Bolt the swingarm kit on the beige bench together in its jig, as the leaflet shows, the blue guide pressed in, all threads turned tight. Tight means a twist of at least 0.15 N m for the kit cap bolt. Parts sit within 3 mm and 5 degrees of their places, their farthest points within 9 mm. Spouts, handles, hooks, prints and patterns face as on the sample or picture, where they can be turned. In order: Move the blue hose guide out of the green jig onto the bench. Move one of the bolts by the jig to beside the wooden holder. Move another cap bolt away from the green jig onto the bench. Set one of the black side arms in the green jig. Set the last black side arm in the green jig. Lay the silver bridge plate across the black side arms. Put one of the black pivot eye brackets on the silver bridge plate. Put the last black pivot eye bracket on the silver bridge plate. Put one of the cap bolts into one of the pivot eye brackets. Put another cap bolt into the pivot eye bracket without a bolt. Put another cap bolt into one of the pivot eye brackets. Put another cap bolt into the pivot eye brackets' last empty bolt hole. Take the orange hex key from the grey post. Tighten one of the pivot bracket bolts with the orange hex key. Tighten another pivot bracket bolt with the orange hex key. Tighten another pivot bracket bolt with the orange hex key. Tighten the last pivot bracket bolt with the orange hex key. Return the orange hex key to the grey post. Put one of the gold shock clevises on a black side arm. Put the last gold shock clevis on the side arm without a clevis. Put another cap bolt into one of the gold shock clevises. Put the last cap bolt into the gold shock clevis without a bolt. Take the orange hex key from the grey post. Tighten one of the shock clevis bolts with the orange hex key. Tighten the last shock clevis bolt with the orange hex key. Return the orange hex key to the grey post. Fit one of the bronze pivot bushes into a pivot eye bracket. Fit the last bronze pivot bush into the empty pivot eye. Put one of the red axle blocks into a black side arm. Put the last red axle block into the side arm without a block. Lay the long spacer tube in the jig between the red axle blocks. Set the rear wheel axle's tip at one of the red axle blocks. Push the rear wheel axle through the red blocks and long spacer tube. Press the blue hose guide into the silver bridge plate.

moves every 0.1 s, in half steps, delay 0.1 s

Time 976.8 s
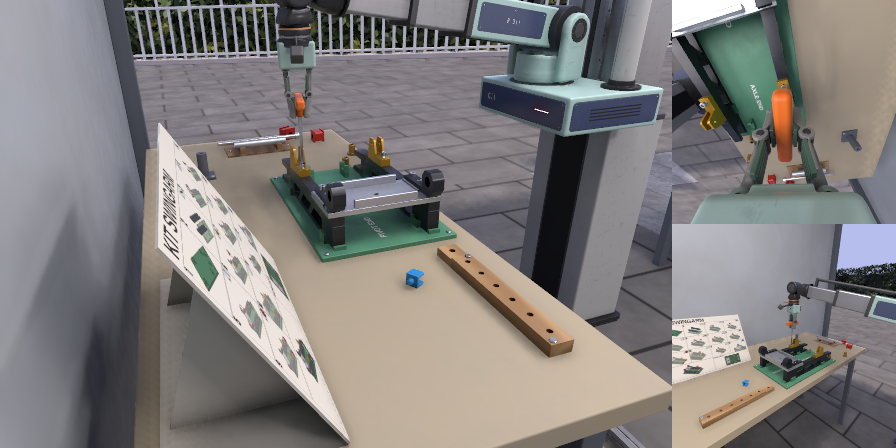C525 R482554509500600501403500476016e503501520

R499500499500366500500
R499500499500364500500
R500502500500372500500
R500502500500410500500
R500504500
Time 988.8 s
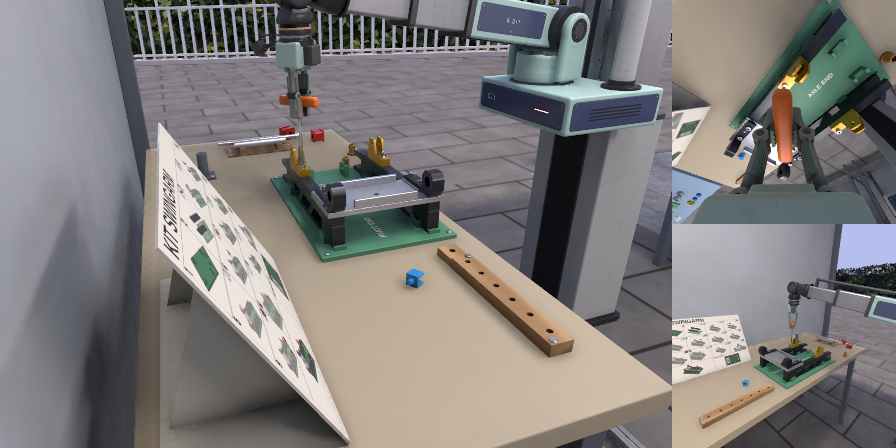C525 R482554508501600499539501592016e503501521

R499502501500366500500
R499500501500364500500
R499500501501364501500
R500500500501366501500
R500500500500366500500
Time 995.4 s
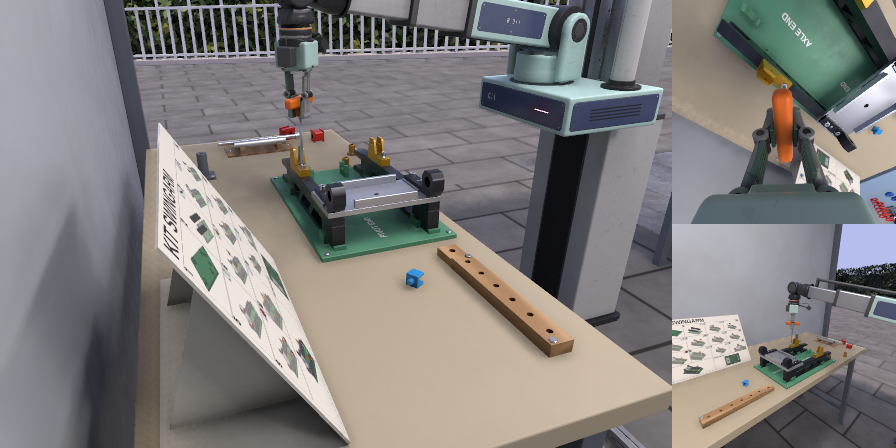C525 R482554508499600499592500462016e504501521

R501500501500384500500
R501502501500384500500
R500502500500384500500
R500502500500384500500
R500500500500384500500
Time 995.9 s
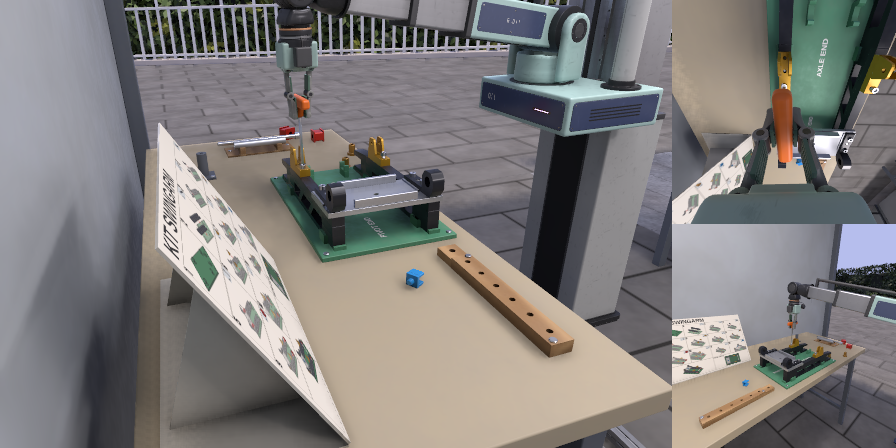C525 R482555508500600499589500546016e503501521

R501500501501384501500
R501500501501390501500
R501504501500422500500
R500506500500462500500
R500510500500498500500
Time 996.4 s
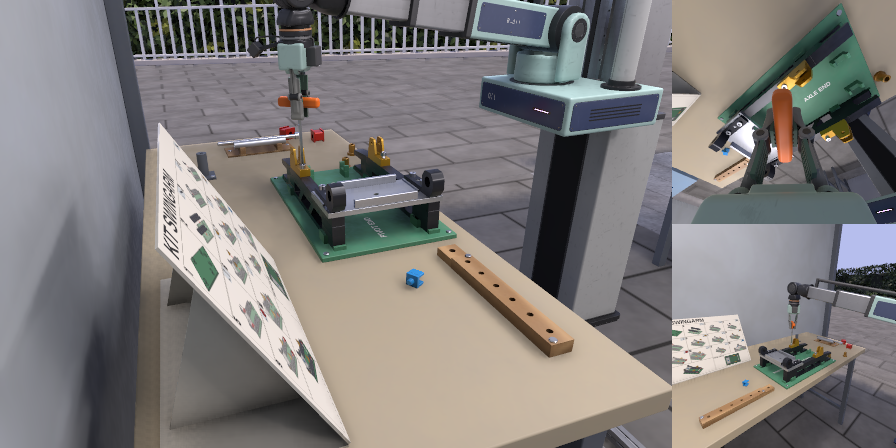C525 R482555508500600499528500596016e503502521

R500508500500522500500
R499506499500542500500
R499502499500558500500
R499502499500568500500
R499502499499568501500
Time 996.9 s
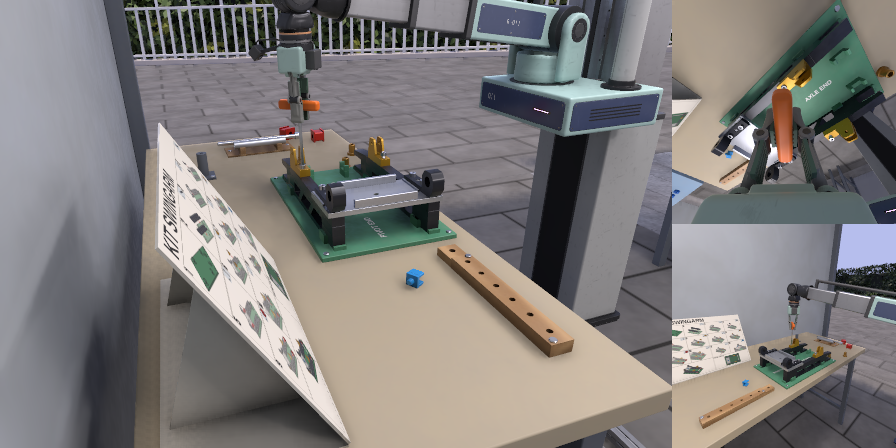C525 R482556508501600500541500591016e503503521

R500502500499550501500
hold
hold
hold
hold
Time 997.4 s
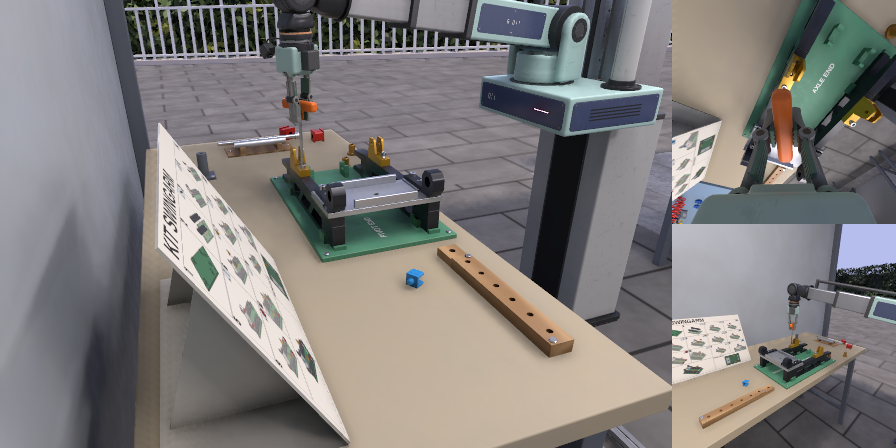C525 R482556508500600499566500575016e504503521

R499502499499494499500
R499500499499484499500
R500500500500482500500
R500498500500484500500
R500494500
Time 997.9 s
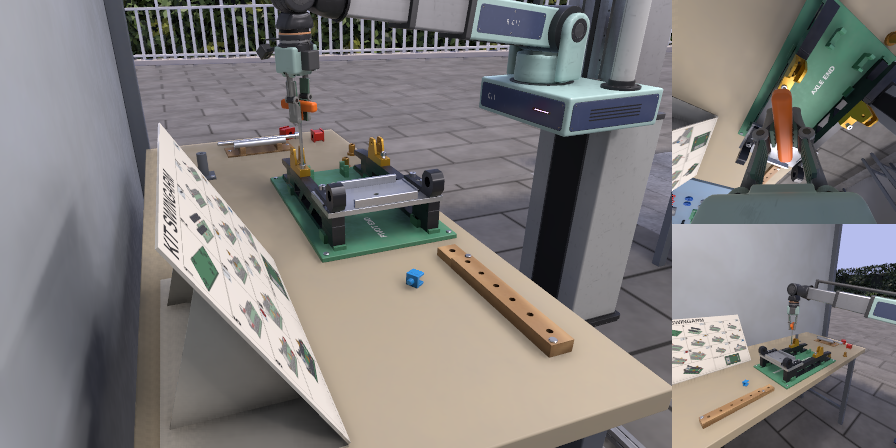C525 R482556508501600499560500580016e503503521

R500490500500494500500
R500484500500494500500
R503480500499492501500
R510476504500490500500
R523472508500484500500
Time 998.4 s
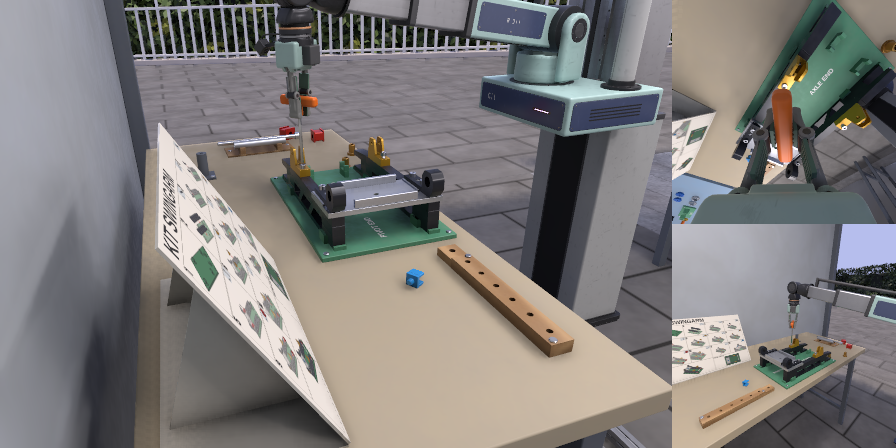C525 R482553508500600499556501583016e503501521

R541474515500476500500
R560476522500466500500
R572484526500458500500
R578488526500454500500
R579494528500454500500
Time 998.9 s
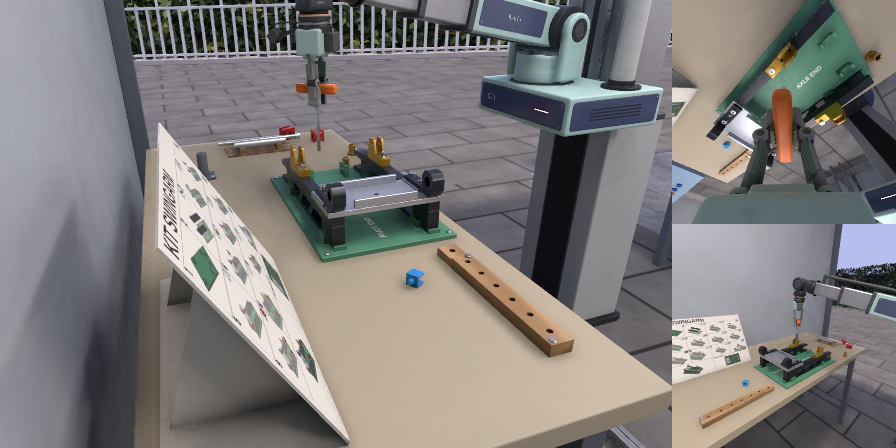C525 R493549512500600499536501593016e512497524

R579496528500454500500
R581498529501454499500
R579500528501454499500
R579504528500454500500
R578506529500454500500
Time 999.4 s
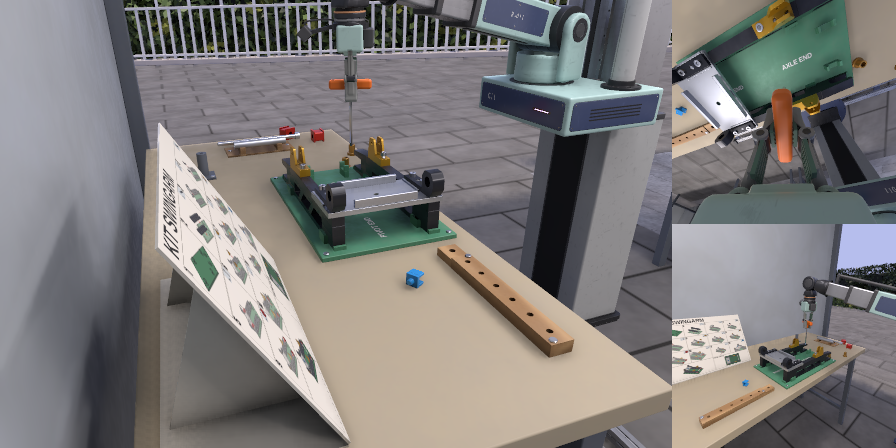C525 R510548518501600500502500600016e529496530

R575510526500456500500
R570512523500460500500
R554514519500468500500
R537514514500470500500
R520512508501444499500
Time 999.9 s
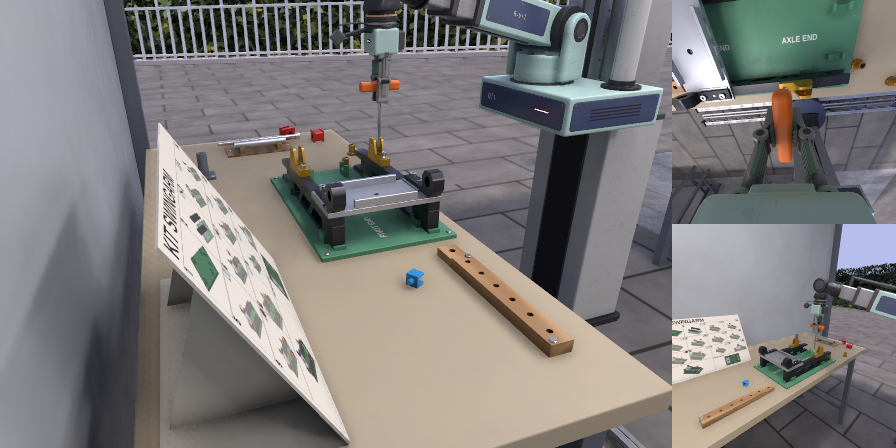C525 R525550523500600500472500596016e545499536

R507506504501408499500
R501502501501382499500
R499500501500370500500
R499500499500368500500
R499500499500366500500
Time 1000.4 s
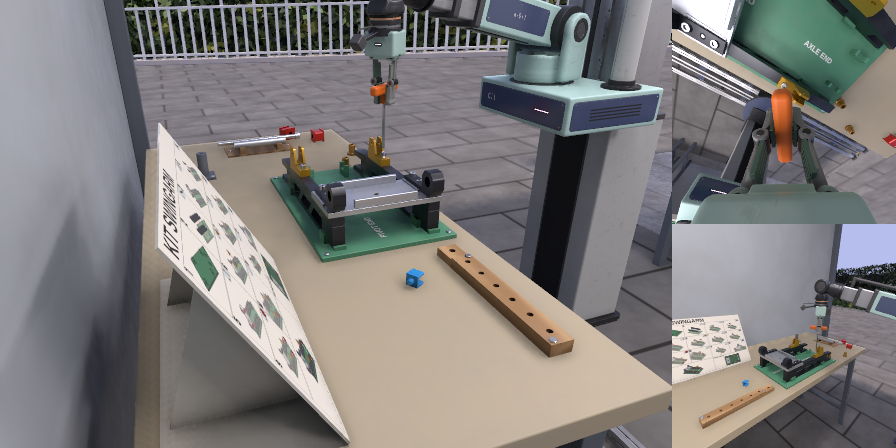C525 R527552524501600501415500552016e547500537

R499500499500368500500
R499500501500368500500
R499498501500368500500
R500498500500366500500
R499500499500366500500
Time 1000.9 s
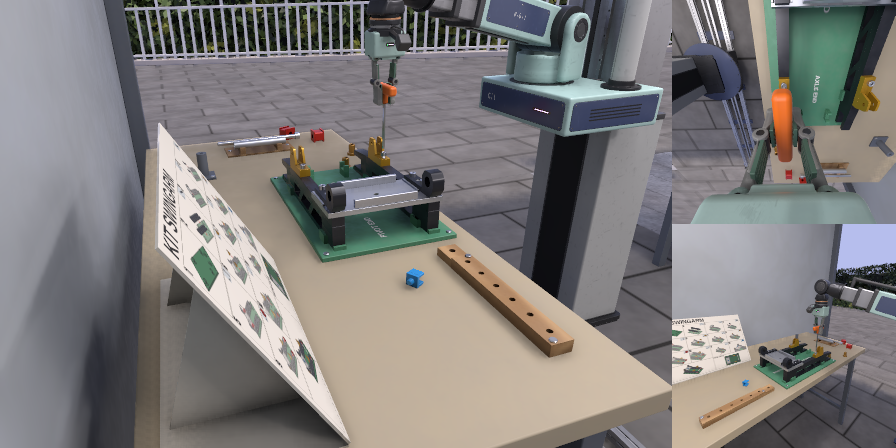C525 R527552524500600501410500457016e547500537

R499500499500366500500
R499500499500368500500
R500500500500368500500
R501500499500366500500
R501500499500374500500
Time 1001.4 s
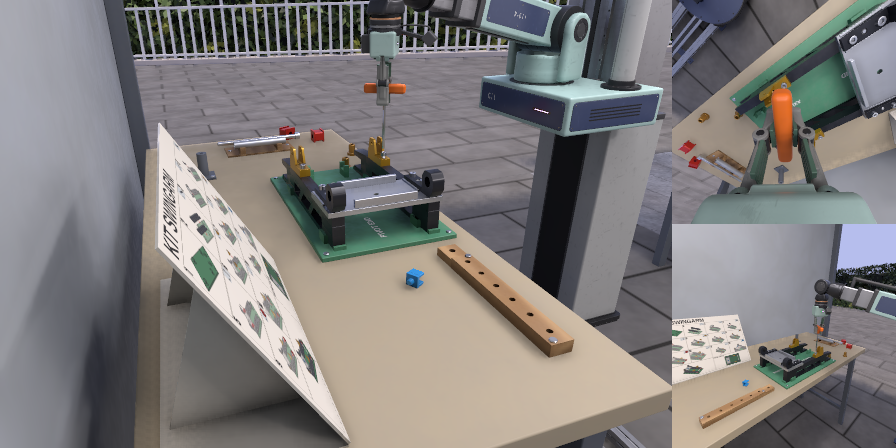C525 R526552524499600501487500401016e547500537

R500498500500410500500
R500498500
hold
hold
hold
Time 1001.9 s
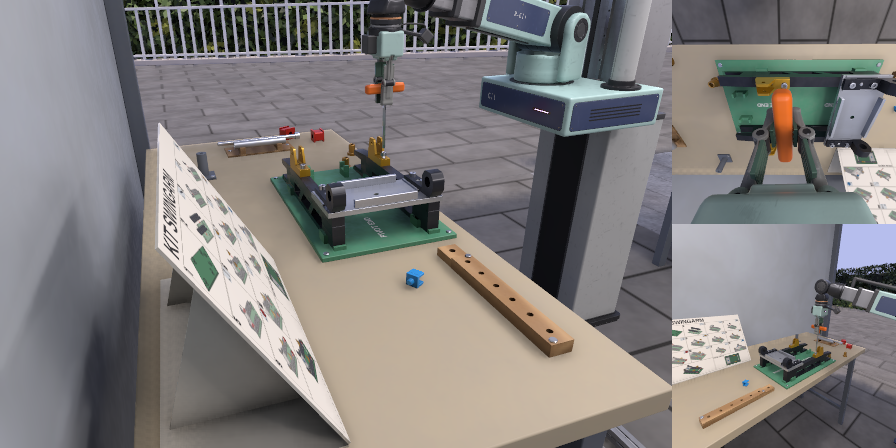C525 R526552524499600500536500407016e547500537

R500510500500500500500
R500516500
R500518500500510500500
R500510500500526500500
R500504500500562500500
R500500500500596500500
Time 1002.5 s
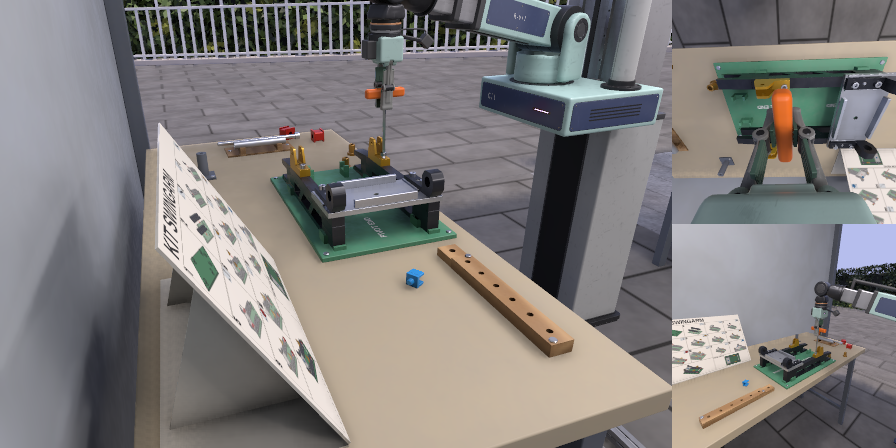C525 R526554524499600500530500405016e547502537

R500500500500620500500
R501500501500628500500
R501502501500630500500
R501502501499630501500
R501502501500630500500
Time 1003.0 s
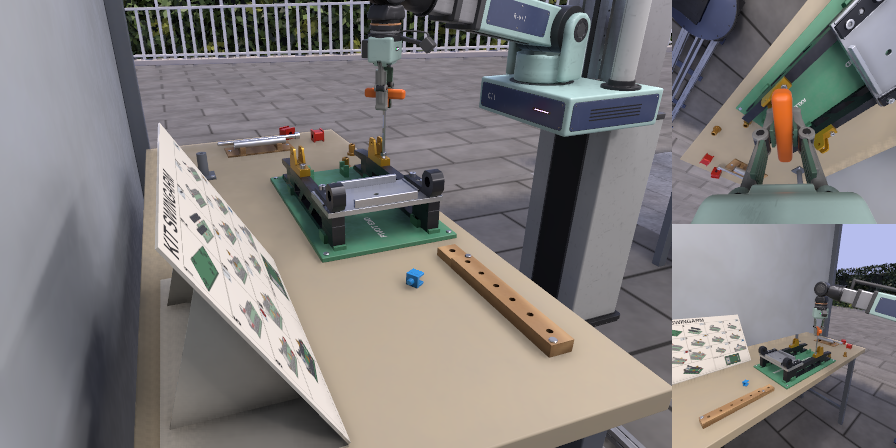C525 R526554524499600501451500413016e547502537

R500502500499624499500
R500504500499598499500
R500506500500566500500
R501506499500534500500
hold
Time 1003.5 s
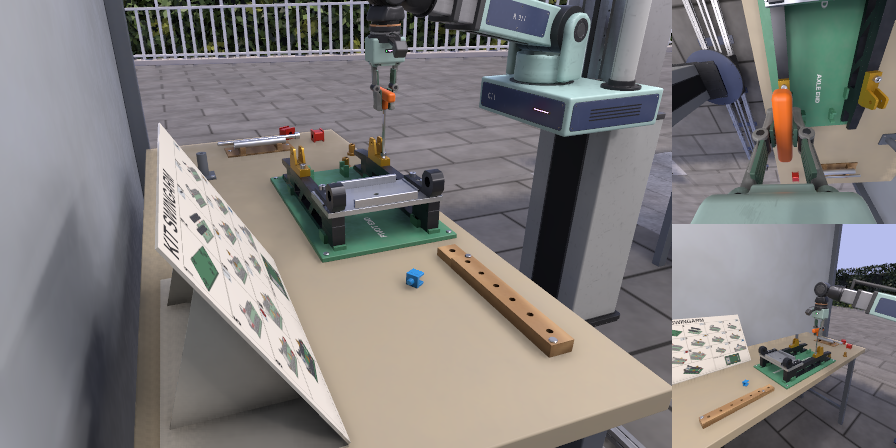C525 R527555524500600501403500476016e547503537

hold
hold
R500502500500544500500
R500502500500590500500
R500502500499626499500
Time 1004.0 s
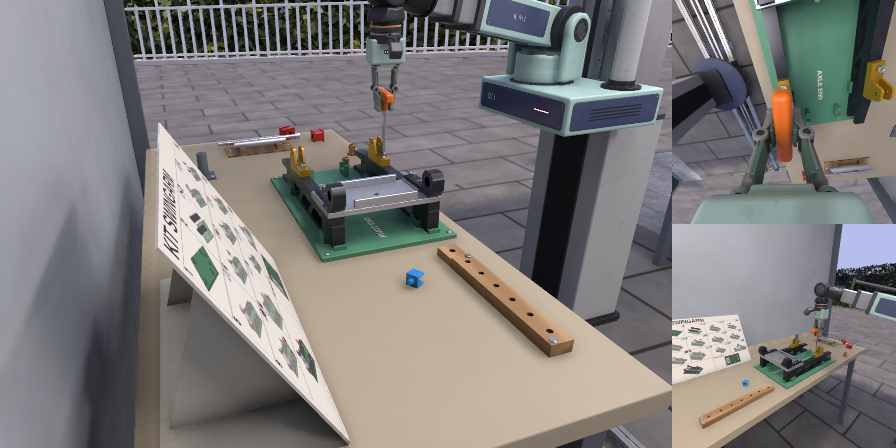C525 R527555524500600501401500487016e547503537

R500500500499634499500
R501500499500636500500
R501500499500636500500
R501500499500638500500
R500500500499638501500
